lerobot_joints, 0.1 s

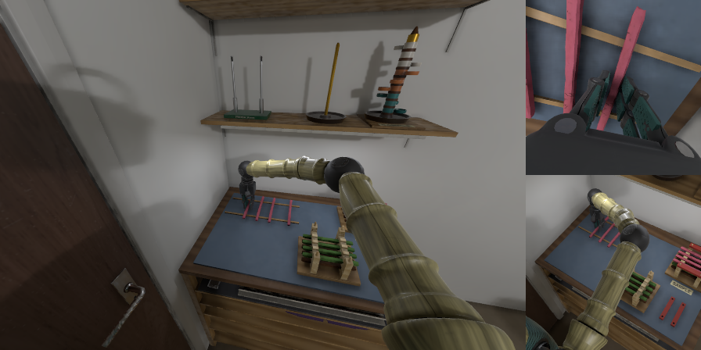R joints 97 14 63 64 -72 -71 63, 929 -13 36, 0 0 -100, 31 95 0, 23. Torso joints 671. Base. Camera 140 -10 694, 86 -9 -51, -11 -99 0
{"j1.pos": 97.1, "j2.pos": 13.5, "j3.pos": 62.6, "j4.pos": 63.5, "j5.pos": -71.6, "j6.pos": -70.7, "j7.pos": 63.3, "grip.pos": 20, "t1.pos": 671.1, "forward.pos": 0.0, "left.pos": 0.0, "turn_left.pos": 0.0}

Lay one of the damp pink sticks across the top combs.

{"j1.pos": 97.2, "j2.pos": 13.5, "j3.pos": 62.6, "j4.pos": 63.5, "j5.pos": -71.6, "j6.pos": -70.7, "j7.pos": 63.3, "grip.pos": 10, "t1.pos": 671.1, "forward.pos": 0.0, "left.pos": 0.0, "turn_left.pos": 0.0}
